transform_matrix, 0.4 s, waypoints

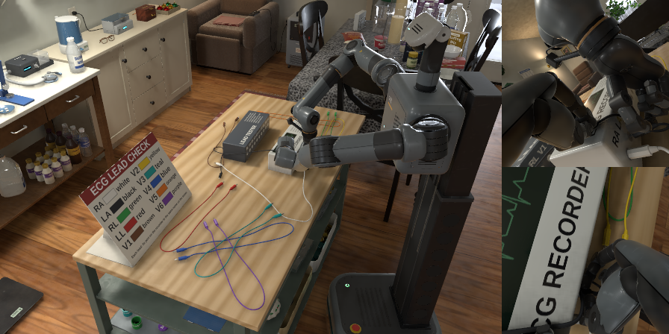R 381 -284 32, 35 46 -82, -63 -53 -57, 0, tips 13 36 107, 25 54 110, 6 45 63, -14 43 57. L 445 -274 98, -4 -56 -83, 2 83 -56, 0, tips 16 -47 121, 24 -54 126, 6 -52 125, -13 -48 121. Base. Camera 564 1322 1129, 2 -82 -57, -100 -2 0
right matrix: 0.695 -0.628 0.350 0.381 -0.712 -0.534 0.456 -0.284 -0.099 -0.566 -0.819 0.032; gripper: 0.000; thumb: 0.013 0.036 0.107; index: 0.025 0.054 0.110; middle: 0.006 0.045 0.063; ring: -0.014 0.043 0.057
left matrix: -0.999 0.024 -0.043 0.445 0.044 0.827 -0.561 -0.274 0.022 -0.562 -0.827 0.098; gripper: 0.000; thumb: 0.016 -0.047 0.121; index: 0.024 -0.054 0.126; middle: 0.006 -0.052 0.125; ring: -0.013 -0.048 0.121
base: 0.000 0.000 0.000

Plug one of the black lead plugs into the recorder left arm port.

right matrix: 0.695 -0.625 0.355 0.395 -0.712 -0.534 0.456 -0.290 -0.095 -0.570 -0.816 0.032; thumb: 0.020 0.053 0.098; index: 0.024 0.037 0.097; middle: 0.006 0.045 0.064
left matrix: -0.998 0.020 -0.051 0.445 0.044 0.838 -0.544 -0.275 0.032 -0.545 -0.838 0.084; thumb: 0.017 -0.046 0.121; index: 0.023 -0.045 0.123; middle: 0.006 -0.048 0.124
